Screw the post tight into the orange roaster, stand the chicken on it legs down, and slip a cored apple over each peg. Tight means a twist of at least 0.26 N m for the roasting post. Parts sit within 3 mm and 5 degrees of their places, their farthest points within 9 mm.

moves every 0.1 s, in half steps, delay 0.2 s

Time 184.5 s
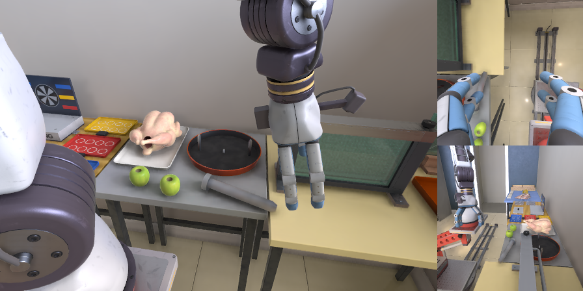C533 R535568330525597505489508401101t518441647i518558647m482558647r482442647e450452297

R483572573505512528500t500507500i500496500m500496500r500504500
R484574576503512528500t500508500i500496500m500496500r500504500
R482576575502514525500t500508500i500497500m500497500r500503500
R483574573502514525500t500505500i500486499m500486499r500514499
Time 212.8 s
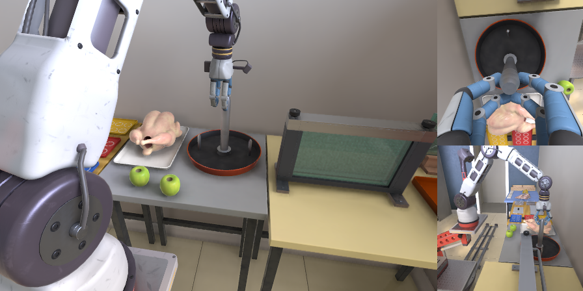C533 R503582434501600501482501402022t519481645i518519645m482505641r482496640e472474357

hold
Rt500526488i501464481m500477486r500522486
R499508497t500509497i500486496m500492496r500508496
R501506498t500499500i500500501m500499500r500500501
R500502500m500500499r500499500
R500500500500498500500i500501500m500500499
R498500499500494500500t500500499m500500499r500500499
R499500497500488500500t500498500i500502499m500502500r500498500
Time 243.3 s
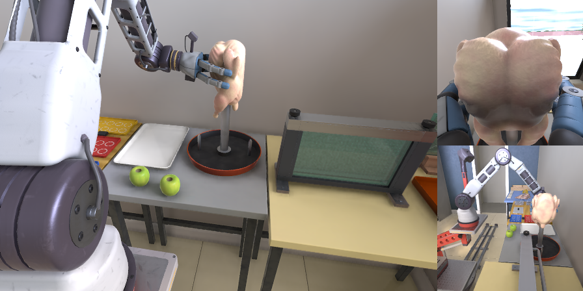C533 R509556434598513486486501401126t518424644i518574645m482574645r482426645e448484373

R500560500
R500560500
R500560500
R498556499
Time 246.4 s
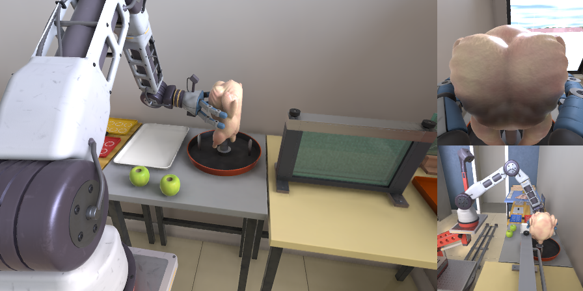C533 R509586433598513486486501401126t518410637i518589637m482588637r482410636e448501386

hold
hold
R475496502t500504503i500495503m500496502r500505503
R445492506t500507507i500490507m500492505r500510506
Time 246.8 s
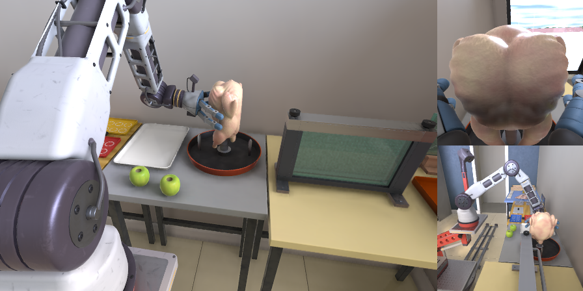C533 R509586433598513486486501401126t518400628i518601629m482598631r482399629e448501386

R415490508t500510509i500487508m500490507r500512508
R403494501498498504500t500511509i500488508m500489508r500511508
R411506474497494516500t500511508i500490507m500490507r500511508
R429520444496488529500t500511507i500490506m500489506r500510506
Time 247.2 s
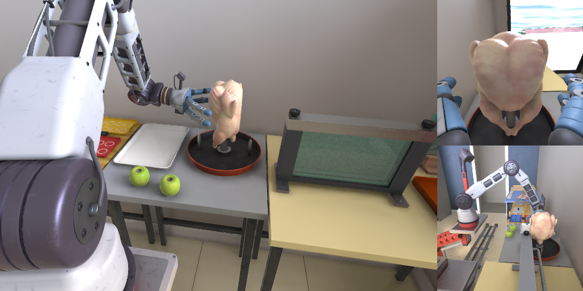C533 R496584435598514487487501401126t518409635i518591636m482590637r482409636e442501386

R447528426495488537500t500511506i500490506m500489506r500511506
R456534421496488540500t500510505i500489506m500488505r500511506
R461534421498492539500t500508503i500489504m500490503r500511504
R461534421500494539500t500505501i500489502m500490501r500511502
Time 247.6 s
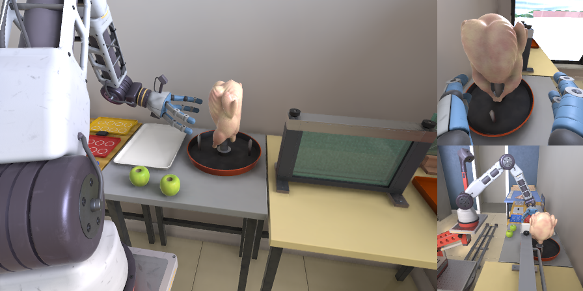C533 R481589423594534494495496400126t518423644i518579643m482577645r482421644e433491377

R462536422502496540500t500505500i500490501m500490500r500511500
R461536419502500540500t500504500i500491500m500490500r500510500
R461536421502502540500t500506500i500490500m500490500r500510500
R462534422504504541500t500508500i500490500m500490500r500510500
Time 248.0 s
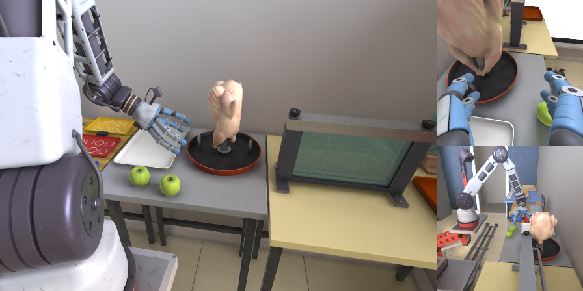C533 R472598407581559499502497400118t518431646i518565647m482563647r482436647e432479365

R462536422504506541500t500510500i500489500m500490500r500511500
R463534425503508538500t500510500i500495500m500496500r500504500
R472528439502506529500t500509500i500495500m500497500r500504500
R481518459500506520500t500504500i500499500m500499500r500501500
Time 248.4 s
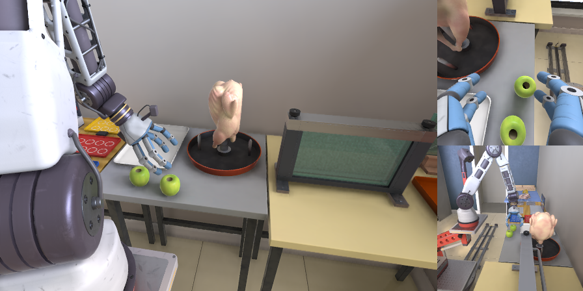C533 R464605392563577500500500400098t518440647i518554647m482552647r482447647e434470355

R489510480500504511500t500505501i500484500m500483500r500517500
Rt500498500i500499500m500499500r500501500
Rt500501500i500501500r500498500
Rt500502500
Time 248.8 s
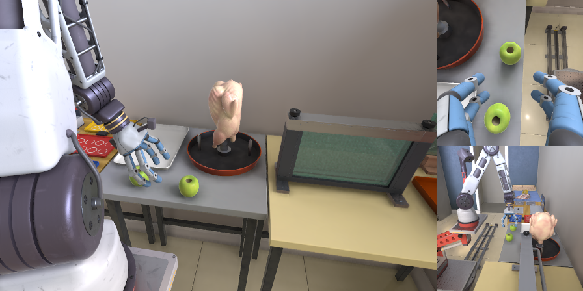C533 R459610382550587499496501400079t518449647i518544647m482543647r482457647e435467350

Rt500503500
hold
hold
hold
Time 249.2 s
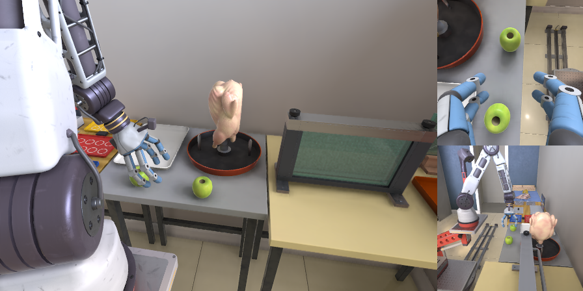C533 R459610382550587499496501400082t518450647i518548647m482549647r482451647e435467350

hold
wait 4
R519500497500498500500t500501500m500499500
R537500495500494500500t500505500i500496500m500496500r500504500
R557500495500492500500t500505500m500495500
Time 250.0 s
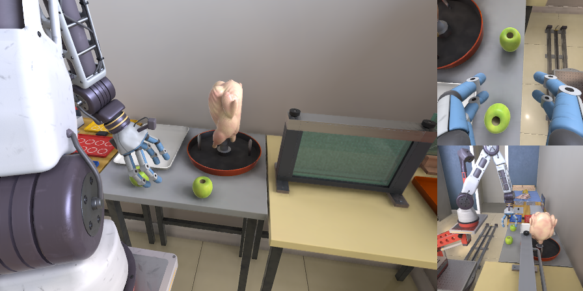C533 R459610382550587499497501400082t518451647i518549647m482549647r482451647e435467350

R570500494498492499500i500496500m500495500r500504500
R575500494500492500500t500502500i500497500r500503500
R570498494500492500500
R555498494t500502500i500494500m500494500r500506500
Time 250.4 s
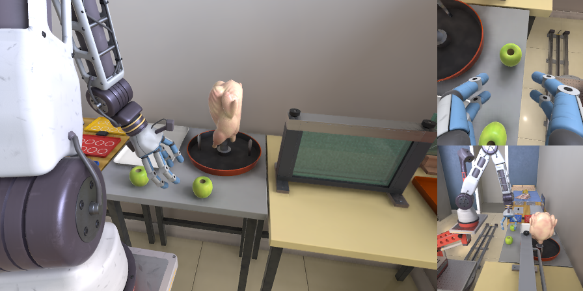C533 R470610381550587500501500400074t518455647i518545647m482544647r482455647e442466350

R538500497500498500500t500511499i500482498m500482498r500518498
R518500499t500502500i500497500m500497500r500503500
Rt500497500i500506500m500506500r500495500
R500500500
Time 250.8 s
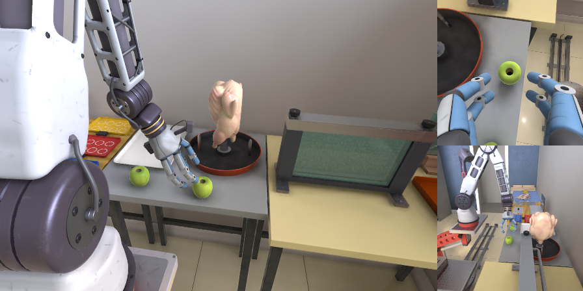C533 R482610380550587502505500400062t518460647i518537647m482537646r482462647e450465349

hold
R503502499t500502500i500497500m500498500r500503500
R509516500t500501500i500498500m500498500r500502500
R517534501501498498500t500510499i500485498m500485498r500515498
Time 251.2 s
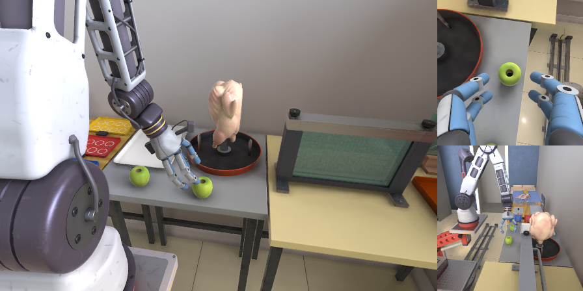C533 R483610380550587503505500400069t518457647i518542647m482542646r482458647e451465349

R523540503t500501500i500499500m500499500r500501500
R523538502t500504500i500494500m500495500r500505500
R522534501t500499500i500504501m500505501r500495501
R517530501
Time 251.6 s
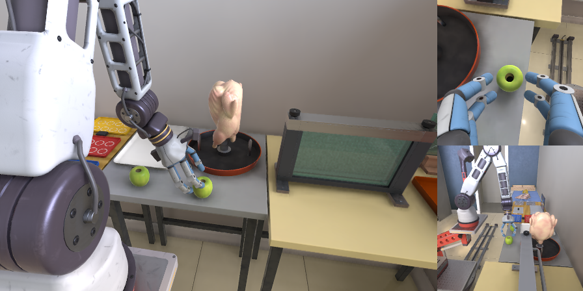C533 R487616380550586503506500400057t518462647i518535646m482535646r482466646e453470355

R510518502
Ri500502500
hold
hold
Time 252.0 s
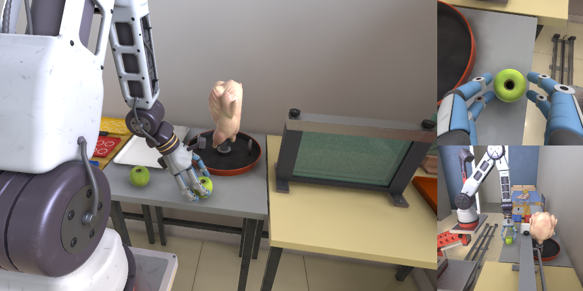C533 R490622380550586503506500400059t518462646i518537647m482538647r482463647e456474362

Rt500502500i500498500m500498500r500502500
Rt500505500i500494500m500495500r500505500
Rt500508500i500491500m500491500r500509500
Rt500510500i500489500m500489500r500511500
Rt500511500i500489500m500488500r500512500
Rt500502499i500497499m500498499r500502499
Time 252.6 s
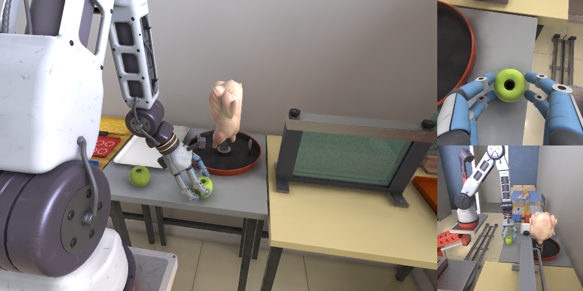C533 R490622380550586503506500400047t518468647i518531647m482532647r482468647e456474362

Rt500505498i500491497m500492497r500507497
Rt500508497i500486496m500487496r500512496
Rt500510497i500485496m500486496r500513496
Rr500514497
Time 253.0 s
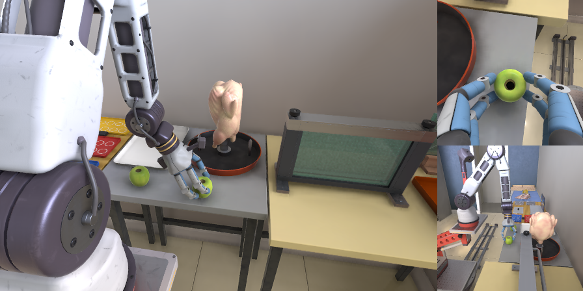C533 R490622380550586503506500400044t518470646i518529647m482529646r482471646e456474362

Ri500485496
Rt500510498
hold
R500494500
R499470502
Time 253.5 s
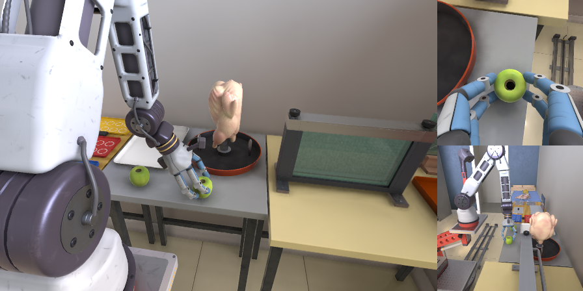C533 R490622380550586503506500400043t518470646i518529646m482529646r482472646e456474362

R498444510
R492430538500500496500
R483434567500500491500
R476448588500502489500
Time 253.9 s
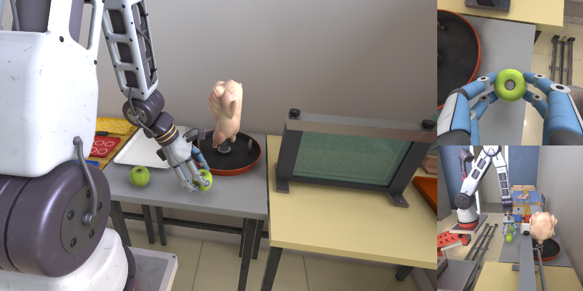C533 R490614382551586503506500400043t519470646i518529646m482529646r482472646e455470356

R475464601502504490500
R474472607501508494500
R476472608501510498500
R476472608500512500500
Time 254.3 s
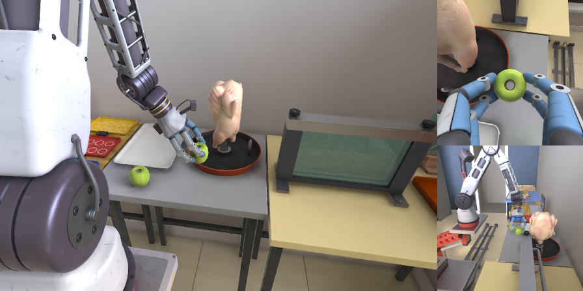C533 R485603402557582502504500400043t519470646i518529646m482529646r482472646e450468353

R477472606501514503500
R477474606501516507500
R483480597501514512500
R500506570502510510500
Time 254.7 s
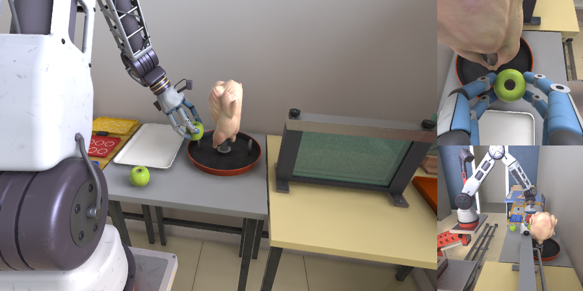C533 R480597424556583497494500400043t519470646i518529646m482529646r482472646e447474362

R516528538501506507500
R515528515
hold
hold
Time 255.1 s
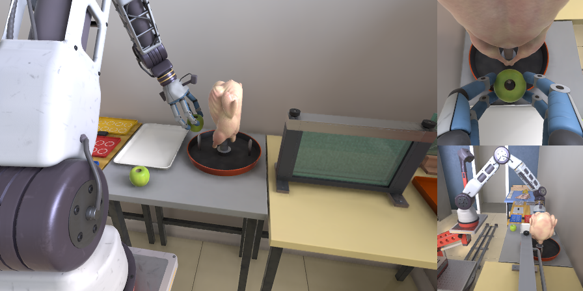C533 R480598437550586493487500401043t519470646i518529646m482529646r482472646e449481370

hold
R509510500
R516522498
R513526499
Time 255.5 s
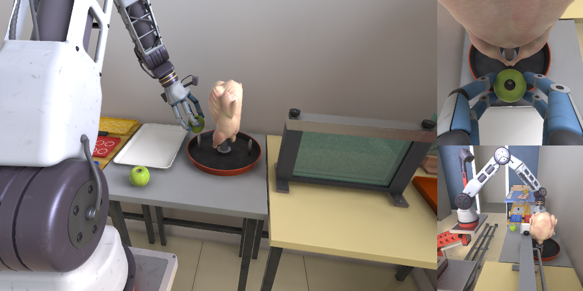C533 R481600437550587494487500401043t519470646i518529646m482529646r482472646e449482371

R504524500
R500530500
R500536500
R500540500
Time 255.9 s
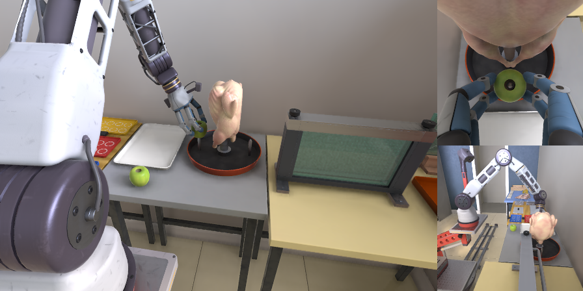C533 R483606437550587493487500401043t519470646i518529646m482529646r482472646e450485373

R501542498
R500542500
R500540500
R500532500
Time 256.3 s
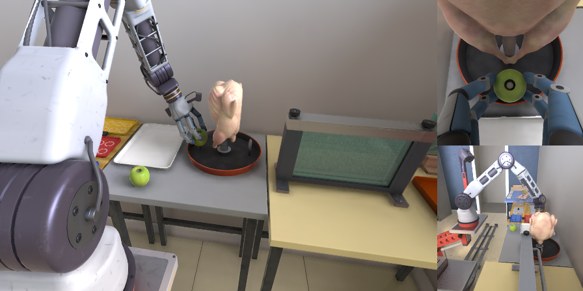C533 R484613437550587493487500401043t519470646i518529646m482529646r482472646e451489377

R500520500
R500510500
hold
hold
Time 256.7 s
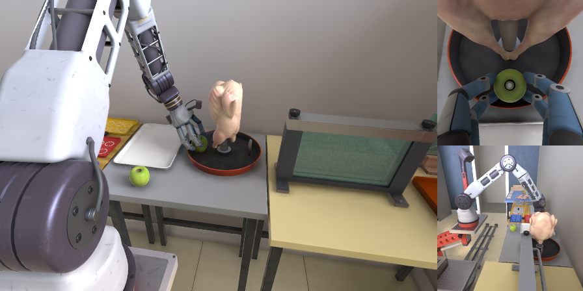C533 R484620437550587494487500401043t519470646i518529646m482529646r482472646e451493381

R500500500
hold
hold
hold
R500500500
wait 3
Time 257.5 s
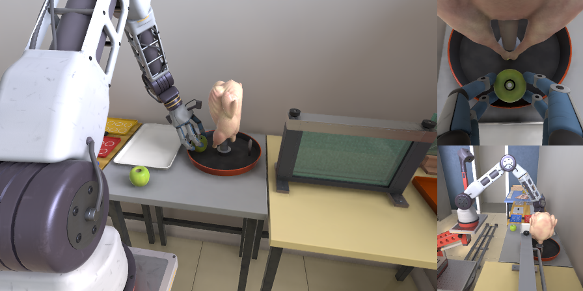C533 R483620437550587494487500401043t519470646i518529646m482529646r482472646e451493381

Rm501488498r501512497
Rt500505499i500493499m500494499r500506499
Rt500499500i500500501m500499500r500500501
Ri500501500m500501500r500499500
hold
Rt500499500i500501500m500501500r500499500
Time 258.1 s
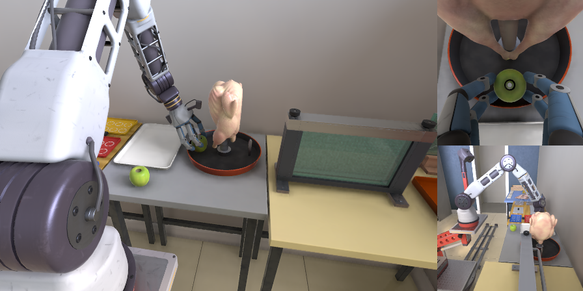C533 R483620437550587494487500401044t519470646i518530647m482529646r482471647e451493381

Rt500498500i500501500m500501500r500499500
Rt500496500i500504500m500504500r500496500
hold
Rt500499500r500496500
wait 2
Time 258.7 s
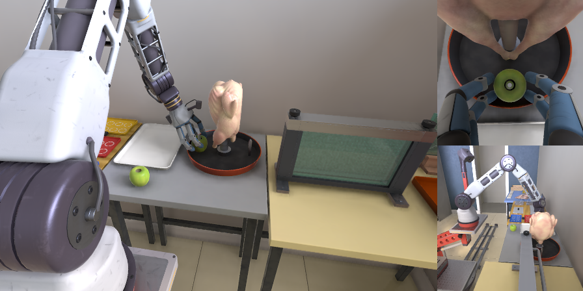C533 R483620437550587494487500401053t519465646i518534647m482533646r482467647e451493381

R491478500t500498500i500502500m500502500r500498500
R480452500t500494500i500505500m500506500r500495500
R464430493504500500500t500491500i500508500m500509500r500492500
R453426483510500498500
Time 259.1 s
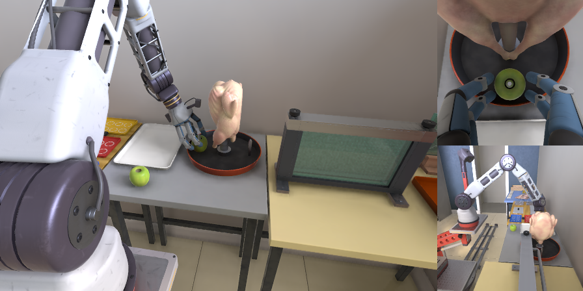C533 R482617437550587494487500401055t519464646i518536647m482535646r482464647e450492380

R456440465522500499500
R466468454532500501500
R471480443538502508500
R471484443538504517500
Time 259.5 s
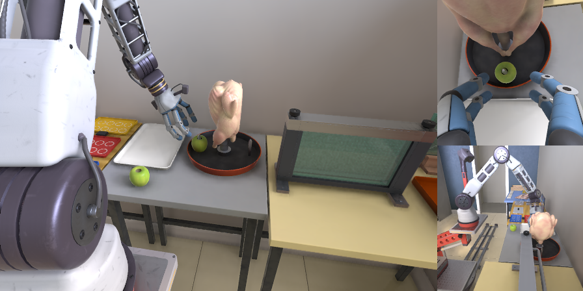C533 R473604432550586504487512402070t519457646i518543647m482543646r482457647e445480369

R473484442537508525500
R475488443534512532500
R475494443529516539500r500499500
R475500443523518543500
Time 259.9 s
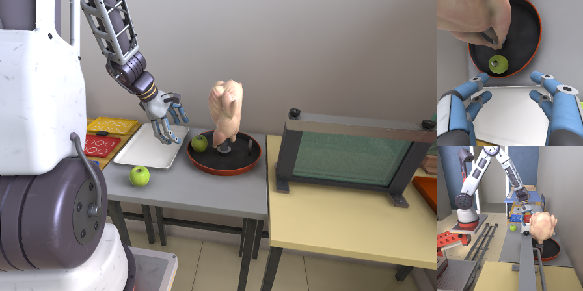C533 R467600421539588527480537409070t519456646i518543647m482543646r482457647e445468353

R473504447514518543500
R475506452508518541500
R477512453503518538500
R477518448497520542500
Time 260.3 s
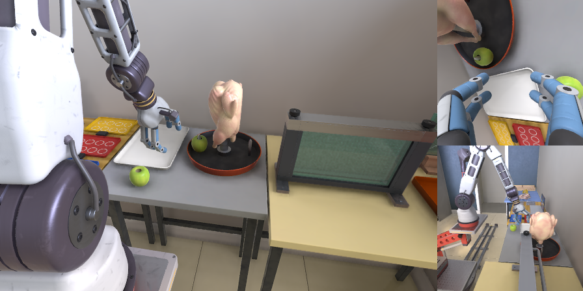C533 R461600411519591537460541418071t519456646i518543647m482543646r482457647e449461341

R475522447490524546500
R476526450484526545500
R476526450476526544500
R478524455473526541500
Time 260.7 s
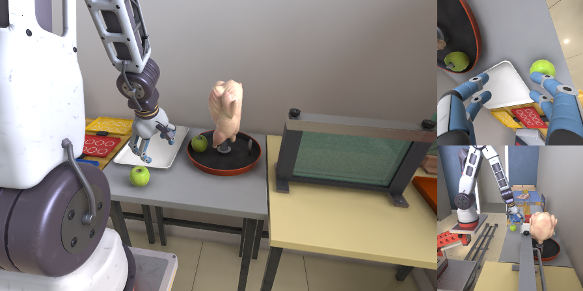C533 R454604399493594534435521427071t519456646i518543647m482543646r482457647e453460337

R480522461474522534500
R486516472480516526500
R492510483486510516500
R495504491492504508500
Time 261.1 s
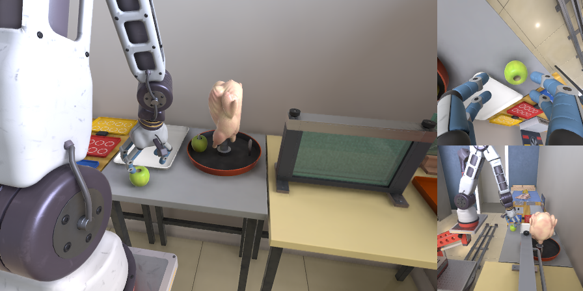C533 R449609389471594520421489439071t519456646i518543647m482543646r482457647e458462341

hold
R500500500
hold
R499506502t500503500i500498500m500497500r500502500
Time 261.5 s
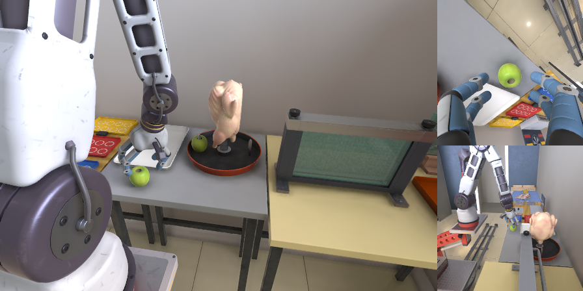C533 R448609388467593517420482442071t519456646i518543647m482543646r482457647e460463343

R493522506t500501500i500499500m500499500r500501500
R486540507t500504500i500494500m500494500r500506500
R483546508t500502500i500498500m500498500r500502500
R486542507t500501500
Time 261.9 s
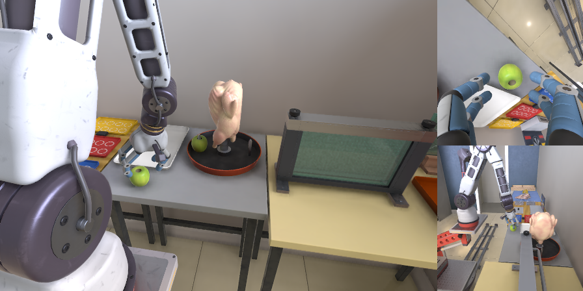C533 R447611388467593517420482442068t519458646i518542647m482542646r482457647e460465346

R487536505t500505500i500493499m500493500r500507499
R489528504t500502500i500499500m500499500r500502500
R495514502
R499504502r500498500
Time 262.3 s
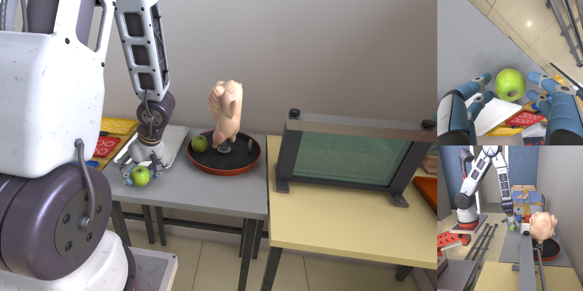C533 R444621390467593516421482442059t519462646i518537646m482537646r482463646e460471356

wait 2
Rt500502500i500497500m500498500r500503500
Rt500506500i500494500m500494500r500506500
Rt500509500i500491500m500491500r500509500
Rt500511500i500489500m500489500r500511500
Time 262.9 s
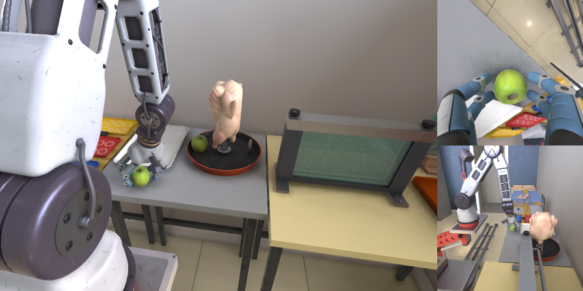C533 R443622390467593517420482442058t519463646i518537647m482537646r482463647e460472358

Rt500511500i500488500m500488500r500512500
Rt500501499i500497499m500496499r500503499
Rt500504498i500491497m500490497r500508497
Rt500509497i500485495m500484495r500514495
Ri500487496m500486496
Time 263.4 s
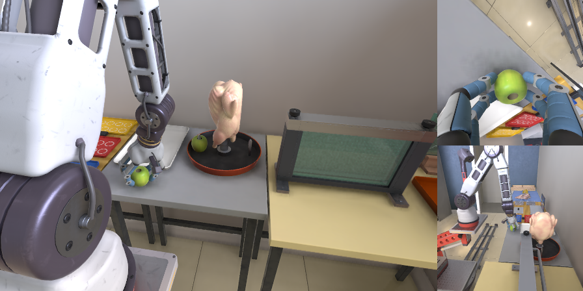C533 R443622390467593517421482442043t519471647i518530648m482531647r482471647e460472358

Rm500487497
hold
hold
R500480500
R502458501
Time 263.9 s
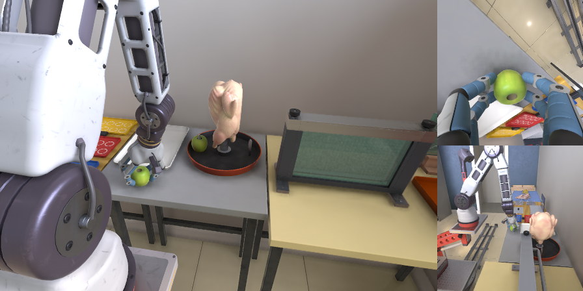C533 R443622390467593517420482442041t519471646i518528646m482530646r482470646e460472358

R511430505504500502500
R523414512507500503500
R540408518514496504500
R555414524517492505500
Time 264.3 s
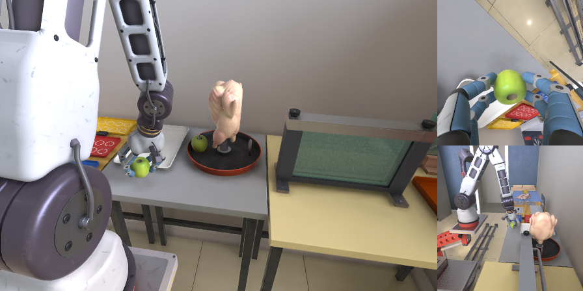C533 R445612391466592518421482442041t519471646i518528646m482530646r482470646e459467350

R564416528520490504500
R565418531522488501500
R565418531521486498500
R565418531519486496500
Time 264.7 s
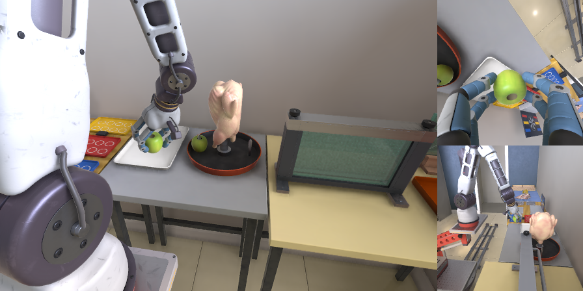C533 R457593396462588528425489435041t519471646i518528646m482530646r482470646e462459332

R565418531518484493500
R564418533517480490500
R565420536516478489500
R569424537514478489500
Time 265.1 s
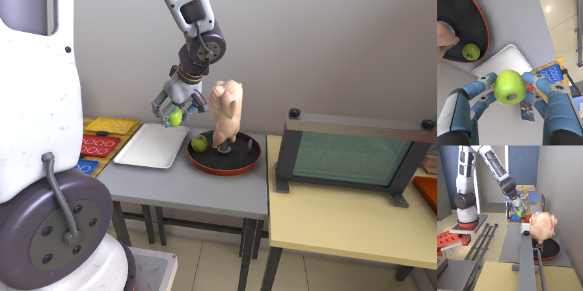C533 R471575403462585536433501426041t519471646i518528646m482530646r482470646e462456322

R574430540510478487500
R578436541506476485500
R583444544505476485500
R588452543503476484500
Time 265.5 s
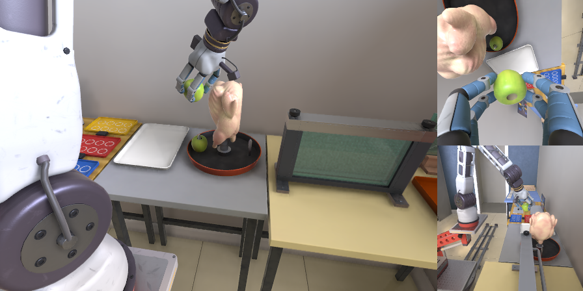C533 R487559411464586537447514416041t519471646i518528646m482530646r482471646e464455320

R592462545500478485500
R593468546498478484500
R593476546496478485500
R591486547494478484500
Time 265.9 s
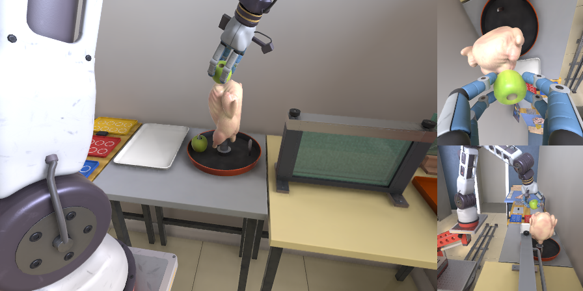C533 R506549419468589531464519409041t519471646i518528646m482530646r482471646e472459328

R587506545491480485500
R582524543488478488500
R567554536482478492500
R551582529477480497500
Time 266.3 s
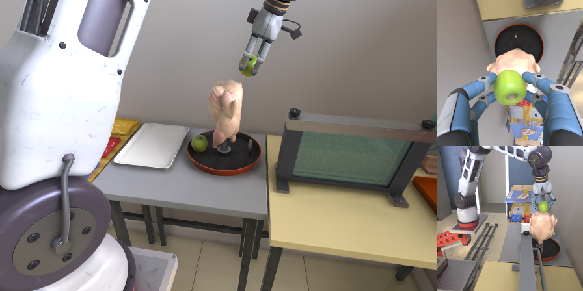C533 R526548428474594521482516403041t519471646i518528646m482530646r482471646e483468341

R529600519476484500500
R513608510477486503500
R505608504478486505500
R501610503480488506500
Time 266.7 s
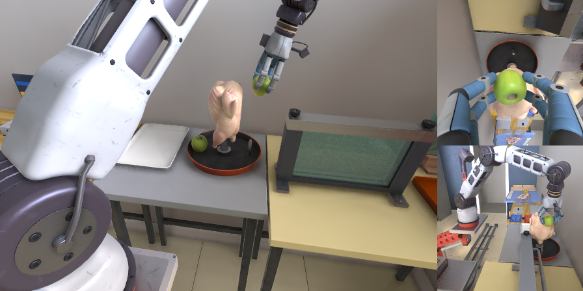C533 R535566433473596501496500400041t519471646i518528646m482530646r482471646e495484357

R497608501481490504500
R494598499483490503500
R491584496490494502500
R488564492497498501500
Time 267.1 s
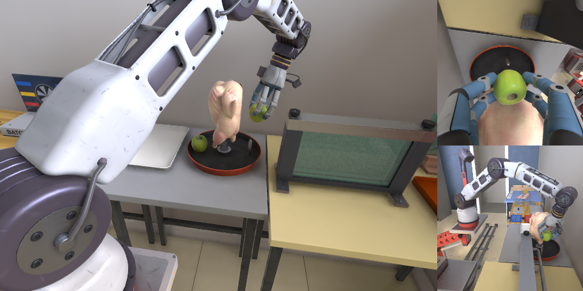C533 R535587433470594486504486401041t519471646i518528646m482530646r482471646e501500369

R490534493
hold
R500498500500500500500
hold
